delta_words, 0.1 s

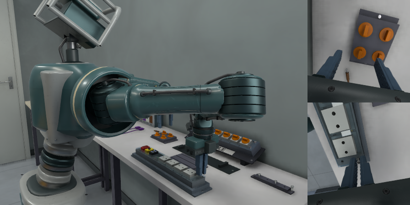R 155 376 750, -2 100 0, 82 1 57, 8. L 59 368 1286, 1 100 0, -82 1 -57, 66. Base. Camera 1288, 0 18 98, 100 1 0

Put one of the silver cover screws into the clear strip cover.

R down 2 tipaway 0 close 8 L right 0
